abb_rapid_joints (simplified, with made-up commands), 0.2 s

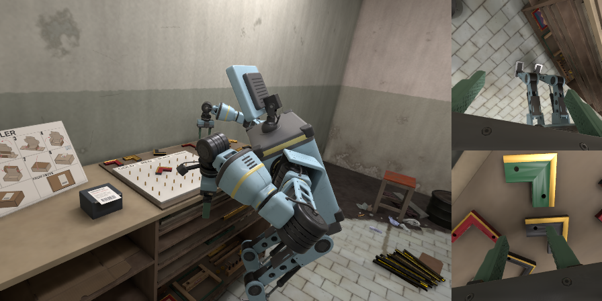R joints 114 84 -72 85 -92 102 75, 437 -607 944, 0 0 -100, -96 -28 0, 52. L joints 132 84 -72 118 -62 105 -138, 371 382 1043, 1 -26 -97, 0 -97 26, 110. Torso joints 356. Base. Camera 367 1129 1486, -5 -94 -34, -99 1 11
T_ROB_R: MoveAbsJ [114.4,84.1,-71.8,84.9,-91.8,101.9,74.5], v10, fine, tool0;
T_ROB_R: g_MoveTo 52.3;
T_ROB_L: MoveAbsJ [131.7,84.1,-72.1,117.9,-62.5,104.8,-138.5], v10, fine, tool0;
T_ROB_L: g_MoveTo 110.0;
Set_torso [356.3];
Set_base [0.0,0.0,0.0];

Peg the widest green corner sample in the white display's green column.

T_ROB_R: MoveAbsJ [112.8,86.2,-71.4,79.1,-92.6,100.4,74.0], v300, fine, tool0;
Set_base [-0.2,0.1,0.0];
